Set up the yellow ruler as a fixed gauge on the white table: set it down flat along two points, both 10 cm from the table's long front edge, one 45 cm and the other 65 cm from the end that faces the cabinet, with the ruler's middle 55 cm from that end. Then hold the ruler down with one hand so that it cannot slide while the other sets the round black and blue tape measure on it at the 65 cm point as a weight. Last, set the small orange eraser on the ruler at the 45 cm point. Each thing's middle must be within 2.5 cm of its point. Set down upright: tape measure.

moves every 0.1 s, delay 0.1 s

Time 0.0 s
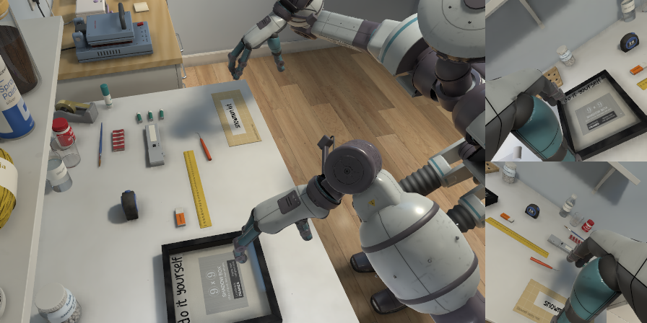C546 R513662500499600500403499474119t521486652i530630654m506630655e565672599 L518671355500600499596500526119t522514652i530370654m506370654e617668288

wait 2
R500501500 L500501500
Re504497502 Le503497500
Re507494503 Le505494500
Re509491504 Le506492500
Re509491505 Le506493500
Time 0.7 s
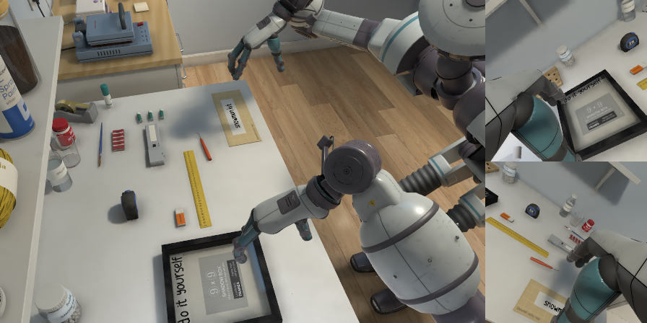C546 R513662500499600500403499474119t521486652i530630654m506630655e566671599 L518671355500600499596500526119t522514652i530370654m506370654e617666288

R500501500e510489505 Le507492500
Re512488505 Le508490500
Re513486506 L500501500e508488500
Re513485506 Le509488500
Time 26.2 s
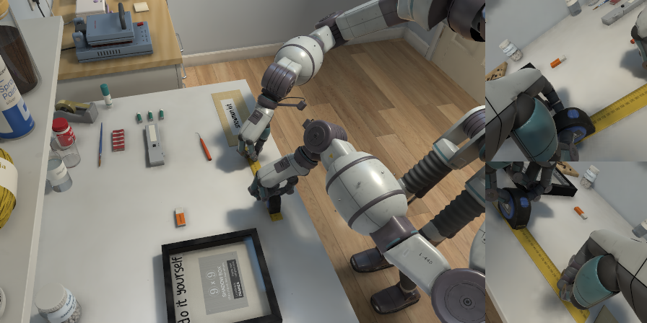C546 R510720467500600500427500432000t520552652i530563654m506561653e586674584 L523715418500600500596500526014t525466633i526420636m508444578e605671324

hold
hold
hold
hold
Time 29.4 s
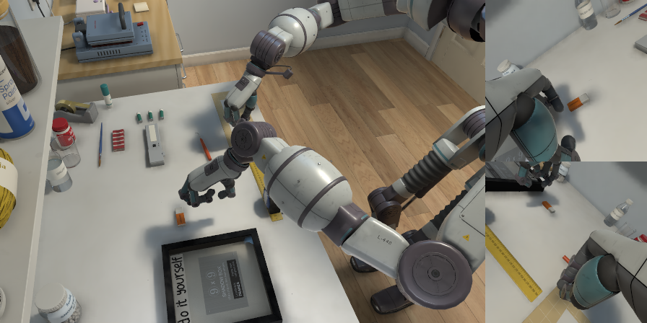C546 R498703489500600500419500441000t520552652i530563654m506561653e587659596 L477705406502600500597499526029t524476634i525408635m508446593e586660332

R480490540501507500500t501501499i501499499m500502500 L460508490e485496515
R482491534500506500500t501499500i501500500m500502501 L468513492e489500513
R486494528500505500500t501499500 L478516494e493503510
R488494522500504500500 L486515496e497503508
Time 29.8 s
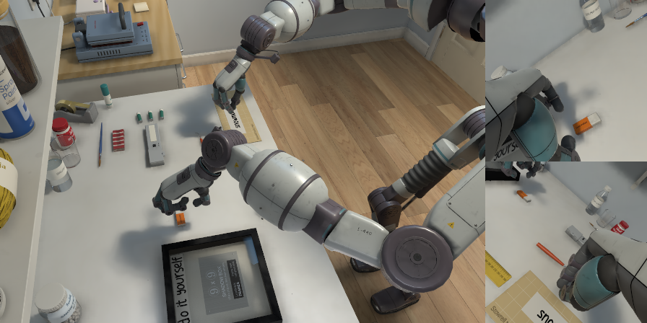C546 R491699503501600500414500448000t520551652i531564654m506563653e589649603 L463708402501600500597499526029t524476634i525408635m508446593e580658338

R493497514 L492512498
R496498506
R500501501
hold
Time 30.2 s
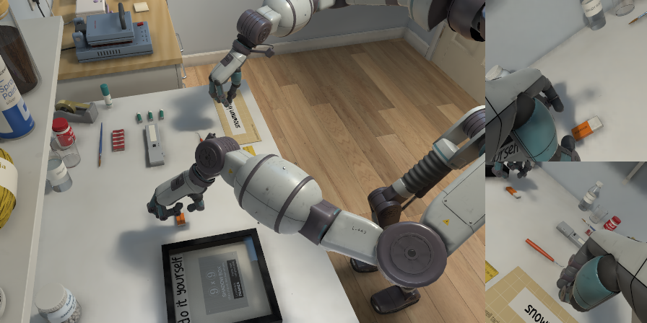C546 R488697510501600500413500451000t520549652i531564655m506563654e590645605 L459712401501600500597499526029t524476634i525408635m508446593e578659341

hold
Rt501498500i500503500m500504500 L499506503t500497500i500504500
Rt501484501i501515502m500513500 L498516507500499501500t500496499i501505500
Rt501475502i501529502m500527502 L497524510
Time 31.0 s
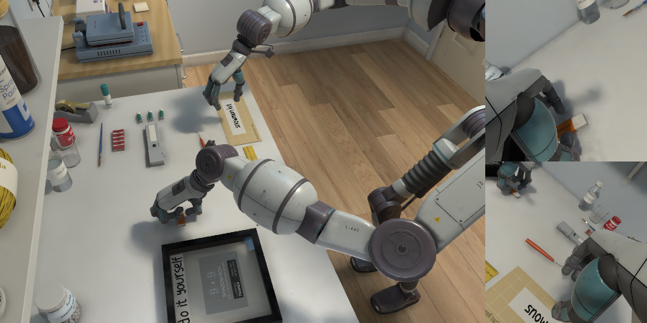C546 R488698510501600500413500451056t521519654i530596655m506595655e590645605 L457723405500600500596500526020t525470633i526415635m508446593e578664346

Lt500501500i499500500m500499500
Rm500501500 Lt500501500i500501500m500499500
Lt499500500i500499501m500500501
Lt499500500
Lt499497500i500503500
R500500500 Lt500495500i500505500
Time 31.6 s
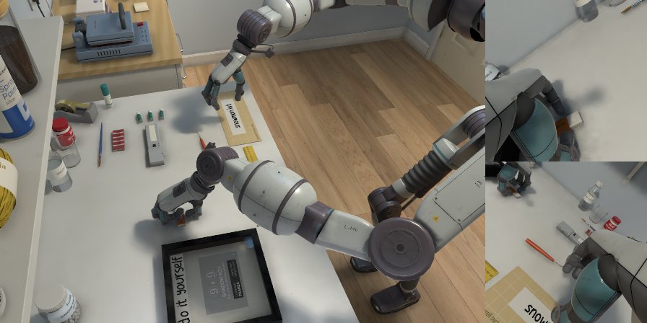C546 R488697510500600500413500451062t521517653i530599654m506599654e590645605 L457725406499600500596501526019t524469633i526415635m508445593e578664347

hold
Li501505500
Lt500498500i500505500
Li501505500
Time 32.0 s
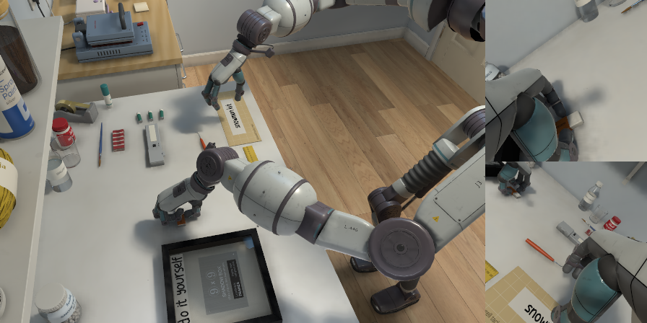C546 R488697510500600500413500451062t521517653i530599654m506599654e590645605 L457725406499600500596501526012t524465633i526420635m508446593e578664347

Lt500498500i500505500
Lt500501500i500501500
Lt500498499i500502499m500500498
Lt501495498i501504497m500501496
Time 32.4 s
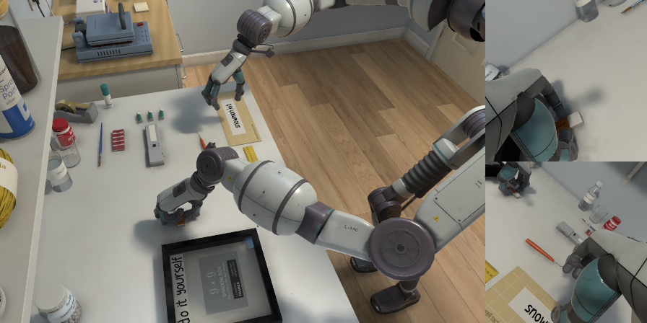C546 R488697510500600500413500451062t521517653i530599654m506599654e590645605 L457725406499600500596501526009t524464633i526425636m508446593e578664347

Lt501494498i501505497
Lt501493497i501507497m500500496
L500494500t501493498m500500496
L500484500m500500496
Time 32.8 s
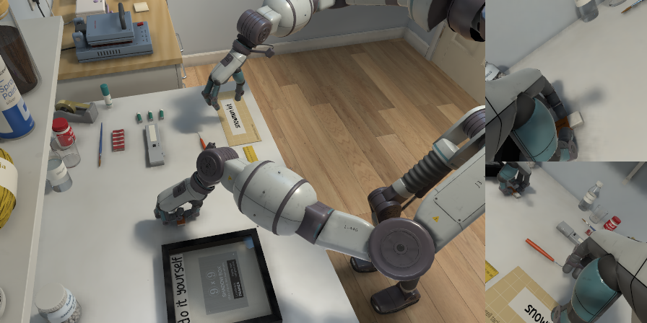C546 R488697510500600500413500451062t521517653i530599654m506599654e590645605 L457725406499600500596501526007t524463633i527425635m508446589e578664347

L503473504m500500496
L508467510m500500496
L518472522e497494497
L527485533m500500496e499501502
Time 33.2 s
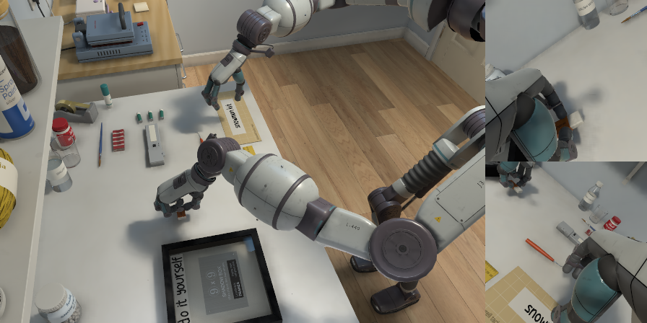C546 R488697510501600500413500451062t521517653i530599654m506599654e590645605 L459716408499600500596501526007t524462633i527425635m509446584e578662345

L534498541e501508507
L535501543e502512511
L535501542500500499500m500499498e500512512
L535501542e499512514
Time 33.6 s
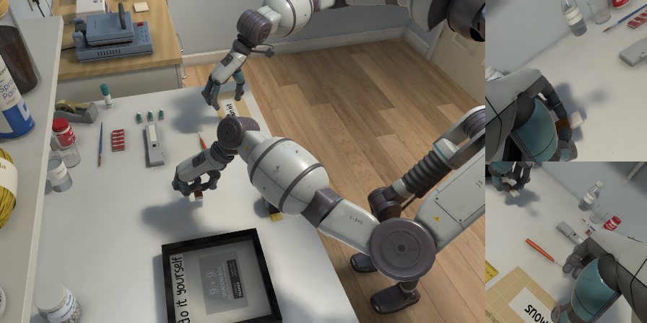C546 R488697510501600500413500451062t521517653i530599654m506599654e590645605 L469712420499600500596501527007t524462633i527425635m509446580e578664347

L536502543e499512516
L535500543e498511519
L535500542e498511520
L536501543500500499500e498512522
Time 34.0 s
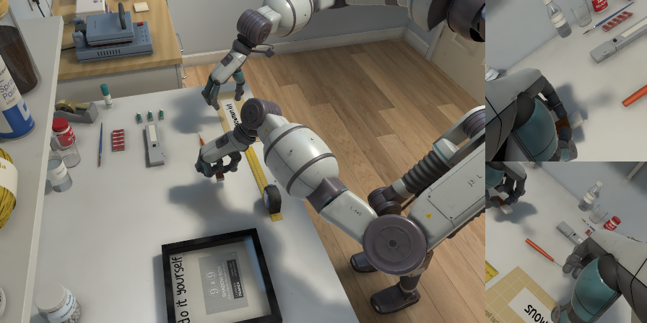C546 R488697510500600500413500451062t521517653i530599654m506599654e590645605 L483713438499600500596501527007t524462633i527425635m509445579e578669353

L535501542e497511524
L534500541e497511525
L531505536e499511523
L526511530
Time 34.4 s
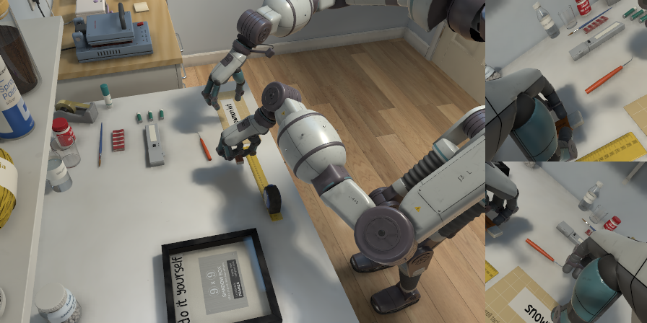C546 R488697510501600500413500451062t521517653i530599654m506599654e590645605 L499713457499600500596501527007t524462633i527425635m509445579e577674362

L519517520500500499500
L513522510
L507522503
L504518501
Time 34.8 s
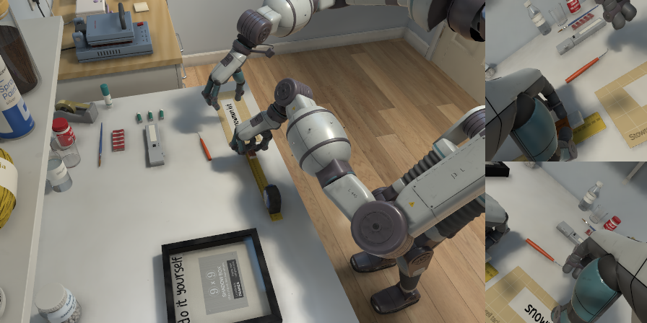C546 R488697510501600500413500451062t521517653i530599654m506599654e590645605 L508719466500600500596500527007t524462633i527425635m509445579e579679368

L502511501e502502499
hold
hold
hold
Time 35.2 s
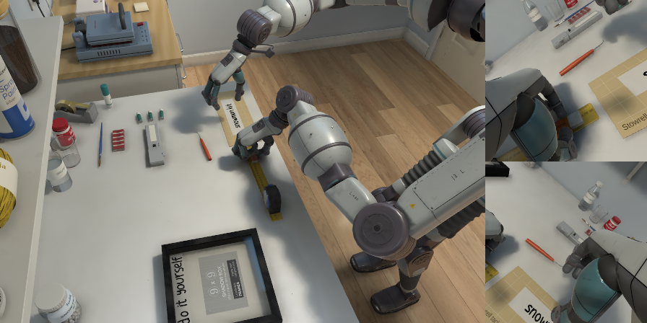C546 R488697510500600500413500451062t521517653i530599654m506599654e590645605 L509724466500600500596500527007t524462633i527425635m509445579e581680368

Lt500495498i501505498m500499500
Lt500499500i500501500m500499500
Lt500501500i500499500m500501500
Lm500501500
Lt500501500i500499500
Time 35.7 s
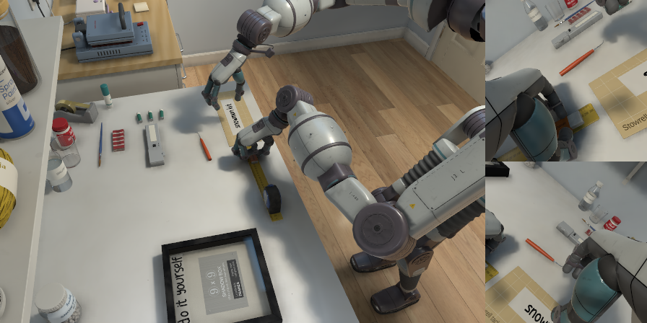C546 R488697510500600500413500451062t521517653i530599654m506599654e590645605 L509724466500600500596500527009t524463633i526425636m509444579e581680368

Lt500501500i500499500
Lt500504501i499496500
Lt500507500i499492500m500501505
Lt500509500i499489500m500500507
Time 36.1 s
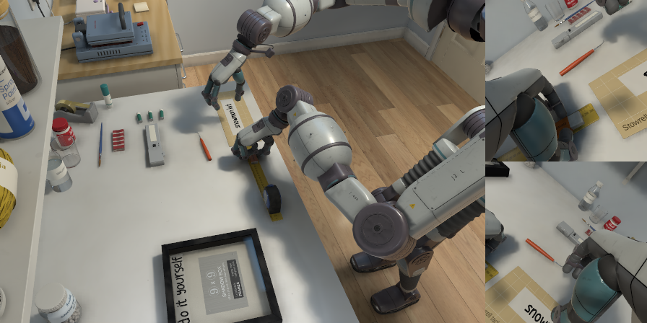C546 R488697510500600500413500451062t521517653i530599654m506599654e590645605 L509724466500600500596500527011t524465633i526423636m509445579e581680368

Lt500509501i499489500m500499509
Lt500504500m500500508
Lm500500507
L500498500
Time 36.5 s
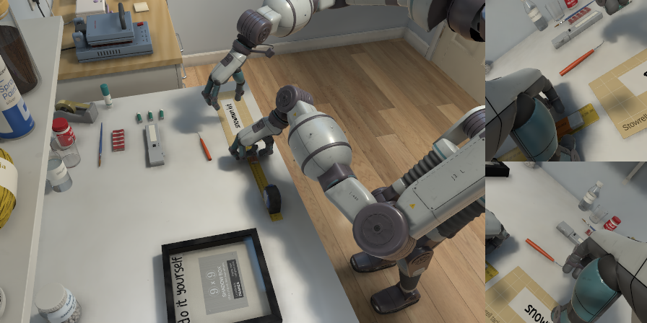C546 R488697510500600500413500451062t521517653i530599654m506599654e590645605 L509724466500600500596500527027t524475634i525410636m509445588e581680368

L500488500
L500476499m500500501
L500462499e489487498
L500456496e487483497
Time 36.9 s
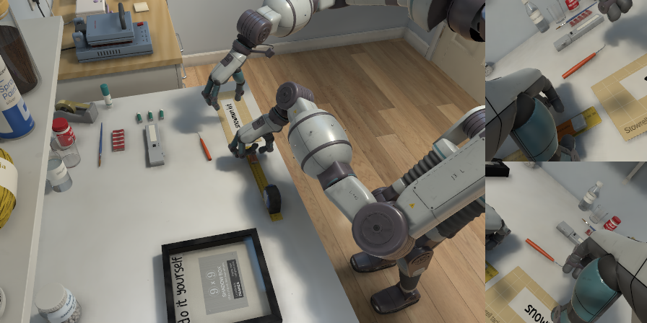C546 R488697510501600500413500451062t521517653i530599654m506599654e590645605 L509720466500600500596500527027t524475633i525409636m509446592e580679368

L499453493e487482495
L499456488e490483493
L499461486e491485491
L498467486e493486491
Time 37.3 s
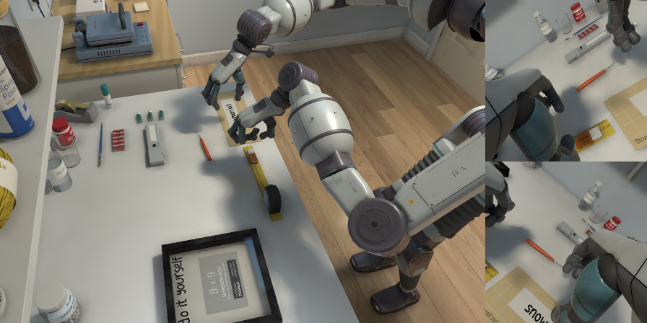C546 R488698510501600500413500451062t521517653i530599654m506599654e590645605 L509702463500600500596500527027t524475633i525409636m509446593e575673365

L498475488
L499480492
L500490495
hold
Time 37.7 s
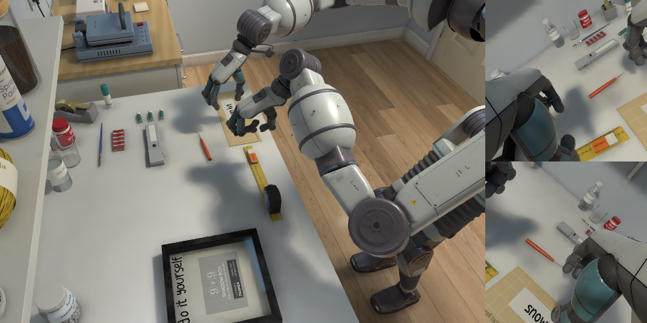C546 R488697510500600500413500451062t521517653i530599654m506599654e590645605 L509690459500600500596500527027t524475633i525409636m509446593e573668362

hold
hold
hold
hold
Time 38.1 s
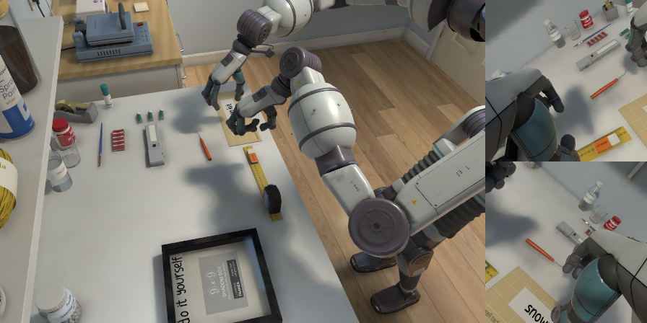C546 R488697510501600500413500451062t521517653i530599654m506599654e590645605 L509689458500600500596500527027t524475633i525409636m509446593e573668362

hold
hold
hold
hold
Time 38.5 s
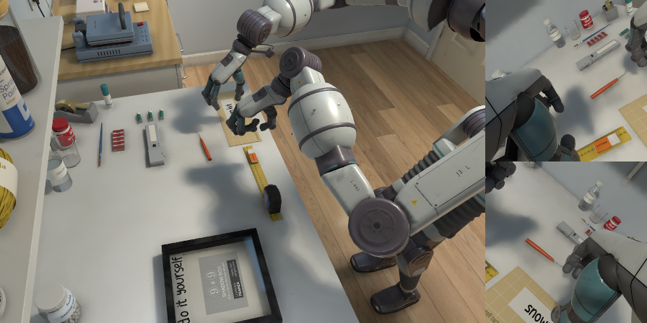C546 R488697510500600500413500451062t521517653i530599654m506599654e590645605 L509689458500600500596500527027t524475633i525409636m509446593e573668362

done
